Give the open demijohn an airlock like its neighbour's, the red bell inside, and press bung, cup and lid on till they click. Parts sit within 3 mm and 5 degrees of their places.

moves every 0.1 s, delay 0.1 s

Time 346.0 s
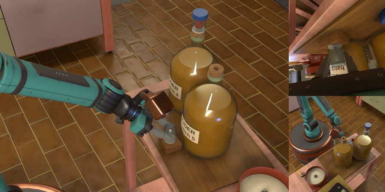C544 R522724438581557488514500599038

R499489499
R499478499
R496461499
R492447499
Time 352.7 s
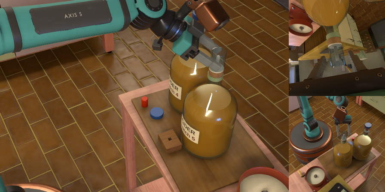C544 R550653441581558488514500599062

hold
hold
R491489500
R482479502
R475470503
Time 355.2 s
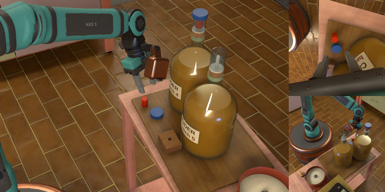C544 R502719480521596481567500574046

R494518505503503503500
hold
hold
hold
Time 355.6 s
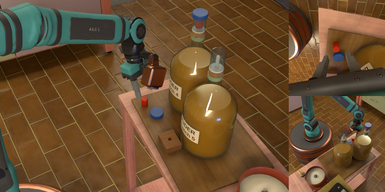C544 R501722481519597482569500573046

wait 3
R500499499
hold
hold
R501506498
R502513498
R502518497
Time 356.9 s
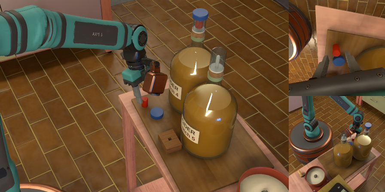C544 R502729480519597482568500573046

hold
hold
R500499500500500500474
hold
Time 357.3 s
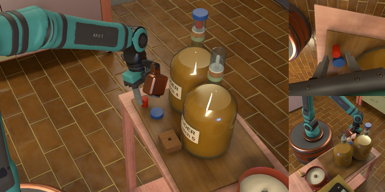C544 R502729480519597482569500573023

hold
hold
R499499499
R499499499500500500497
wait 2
R501490498
R502478497
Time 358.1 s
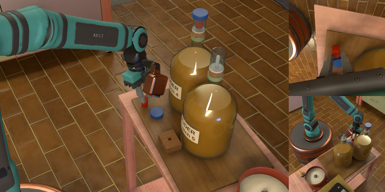C544 R502729480519597482568500573022

R507462493
R511449488500501499500
R517439483499502499500
R520434480
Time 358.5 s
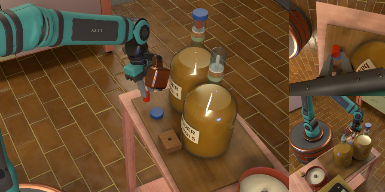C544 R505714477519596482569500572022

R524431477499502499500
R525431476499502499500
R527431475499503499500
R527431476
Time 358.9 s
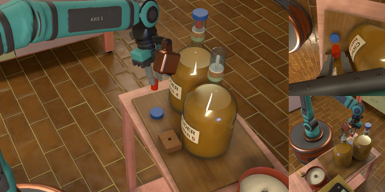C544 R512696471519596481571500571022

R527431476499502499500
R526431477
R525430477
R524429478
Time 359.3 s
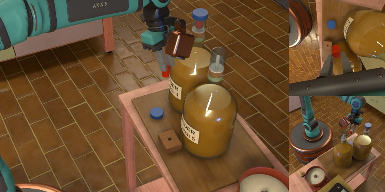C544 R520676464519596480572500570022

R523428479500500500500
R523428480501500501500
R523429480501499501500
R525431478501499501500
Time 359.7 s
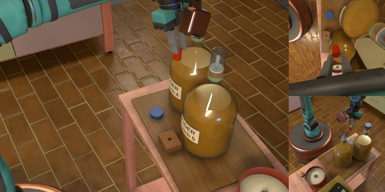C544 R527655458519596481572500570022

R529437475501498501500
R534445471501498501500
R541459467
R545474464500498500500
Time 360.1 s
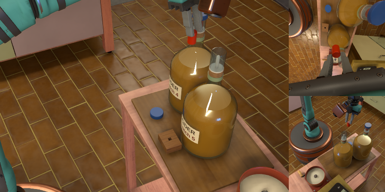C544 R537637451518597482570500571022

R542488466500498499500
R535498471499498499500
R523502480
R513502489
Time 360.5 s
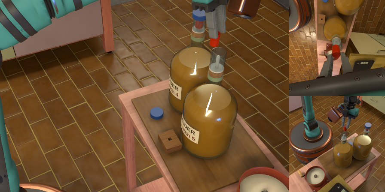C544 R550635441518597482569500573022

hold
hold
R499500499
hold
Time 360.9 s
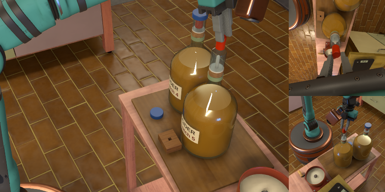C544 R551635440519597482569500573022

hold
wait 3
R498498501
hold
hold
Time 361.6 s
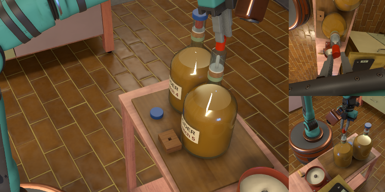C544 R550636440519597482569500573022

hold
R498499500
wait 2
R499504500
R499510500
R499516500
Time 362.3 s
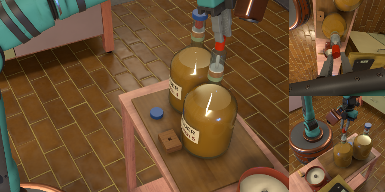C544 R550637441519597482569500573022

R499519499
R499519499
R498517499
R498514500
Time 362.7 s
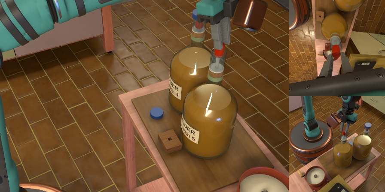C544 R550643440519597482569500573022

R498510500
R499506500
hold
hold
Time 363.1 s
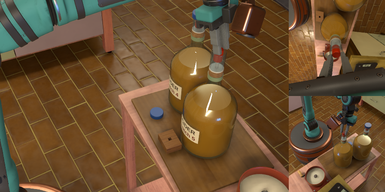C544 R550646440519597482569500573022

hold
hold
R498499500500500500505
hold
hold
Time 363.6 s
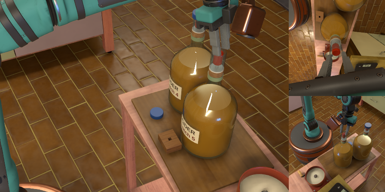C544 R550646440519597482569500573027

hold
hold
hold
R498492501500500500540
R497487502500500500540
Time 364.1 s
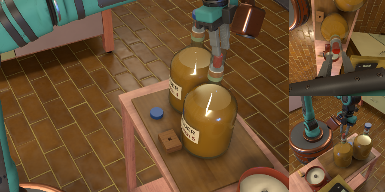C544 R550645441519597482569500573051

R495484504500499499528
R492486506
R487494511499499498500
R481502516498499497500
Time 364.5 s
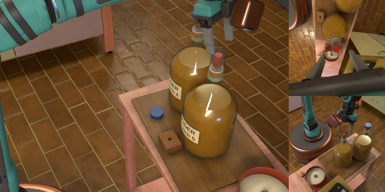C544 R548642443520596482568500573068

R474514522496499496500
R468524525495499495500
R462537526494498494500
R460547525494498493500
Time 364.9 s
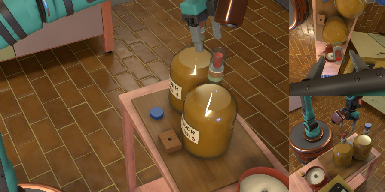C544 R541648449524594478567500574068

R457555522494498493500
R458560519494498493500
R458564517495498494500
R460566515495498494500
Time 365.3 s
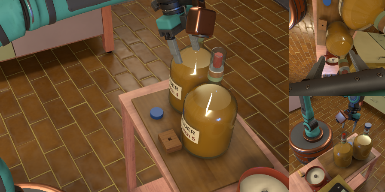C544 R527668456532590472566500575068

R461568515495498494500
R464569516495498494500
R467570519496498495500
R470571521496498495500
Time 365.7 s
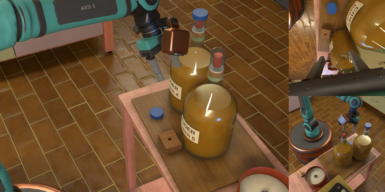C544 R517686460538587468564500576068

R474572523496498496500
R477572525497498496500
R482571525497498496500
R486568523498498497500
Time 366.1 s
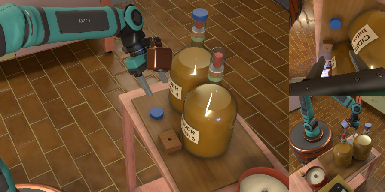C544 R510710468543583465563500578068

R491560517498498498500
R495548512
R498532506
R499518502
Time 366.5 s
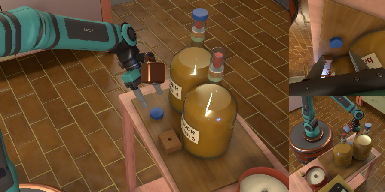C544 R508725472545582464562501579068

R500508500
hold
hold
hold
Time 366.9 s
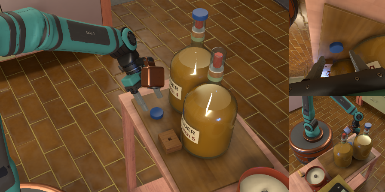C544 R508726472545582464562500579068

hold
R500499499500500499500
R500500499
R502505497
R504512496
R506516495
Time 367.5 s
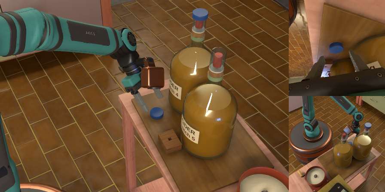C544 R509728472545582464562500579068

R506518495
R505516495
R504513495
R503509496
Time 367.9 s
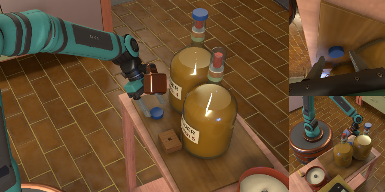C544 R511733471545582464562500579068

R502506497
R502504498
hold
hold
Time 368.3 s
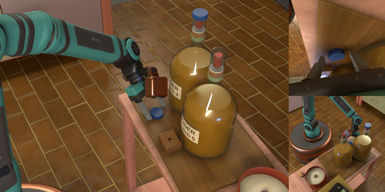C544 R511735470545582464562500579068

R500499499500500500464
hold
hold
hold
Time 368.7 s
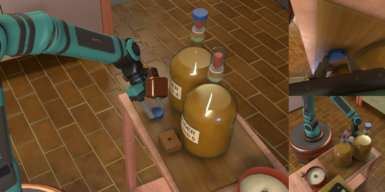C544 R511735470545582464562500579045

hold
R499499500
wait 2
R499488498
R500476497
R501457493
R502442490500499499500
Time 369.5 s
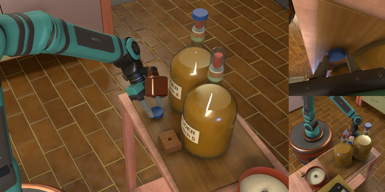C544 R511732470545582464562500579045

R504431486499499499500
R506424484
R511421482499500498500
R515420482499500498500
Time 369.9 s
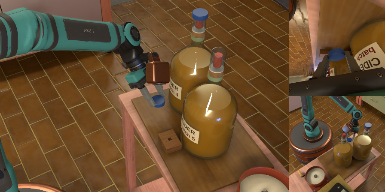C544 R513709466546581464561500579045

R519421481
R522422482499501498500
R525422483
R526423484498501498500
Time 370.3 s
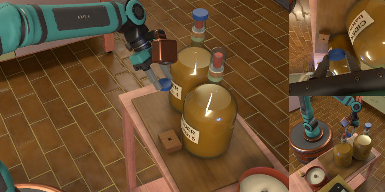C544 R519689461547580464561500579045

R525422485
R524422485
R524421485
R524422484
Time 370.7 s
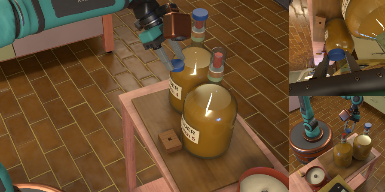C544 R526666457548579462562500579045

R527428482
R531436478500501500500
R538453474501500501500
R543469470502500502500
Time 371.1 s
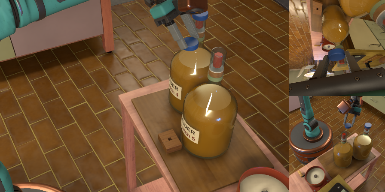C544 R535645451548580462562500579045

R542487470502500502500
R536499473502500502500
R525504481
R514504489
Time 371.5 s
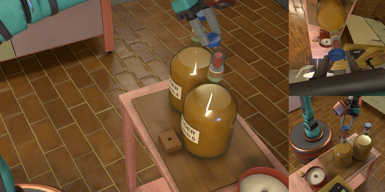C544 R547640443545582464562500579045

hold
hold
hold
hold
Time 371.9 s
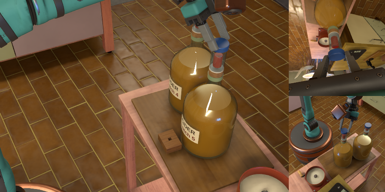C544 R550641441545582464562500579045

hold
R499503499
R499507499
R499511499
R499512499
R499512500
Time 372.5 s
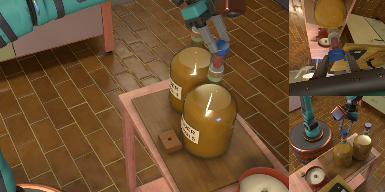C544 R550644441545582464562500579045

R499513500
R500513500501500501500
R501513499
R502513499
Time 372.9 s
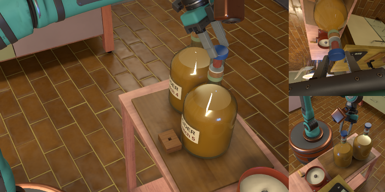C544 R550647441545582465562500579045

R503515499
R503515499501500502500
hold
hold
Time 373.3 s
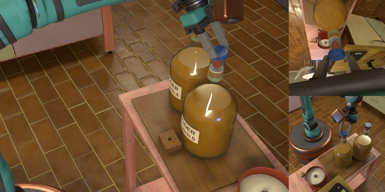C544 R550647441546581464562499579045

hold
R501509499501500502500
R500503499
R499500499500500501500
R499498499
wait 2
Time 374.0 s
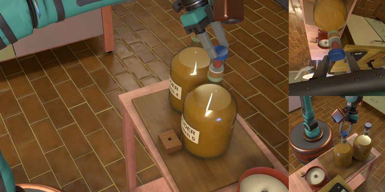C544 R550647441545582465562499579045

hold
R499498499500500500523
hold
hold
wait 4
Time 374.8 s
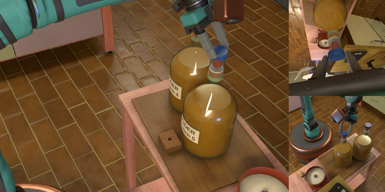C544 R550647441546582465562499579068

hold
R498498500
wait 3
R496490502500500500512
R491480504
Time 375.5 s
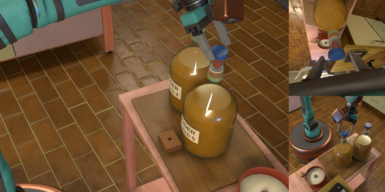C544 R549646441545582465562500579069

R482469504
R472464503
R462465499
R457469496
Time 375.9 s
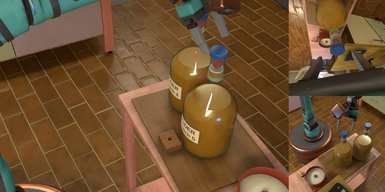C544 R545639442545582465562500579080

R459476494
R464482493
R475489495
R484493496
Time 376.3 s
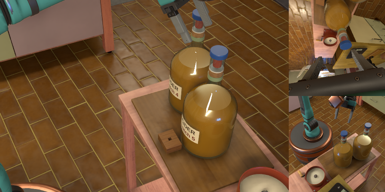C544 R533631441546582465562500579080

hold
hold
hold
hold
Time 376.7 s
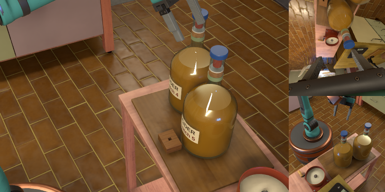C544 R530630440545582465562500579080

hold
hold
hold
hold
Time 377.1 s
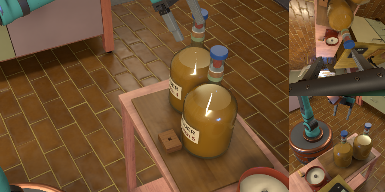C544 R530630440545582465562500579080

hold
hold
hold
hold
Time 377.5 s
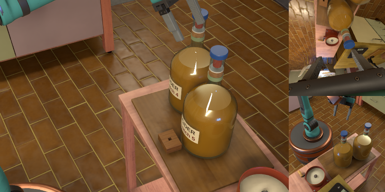C544 R530630440545582465562500579080

done
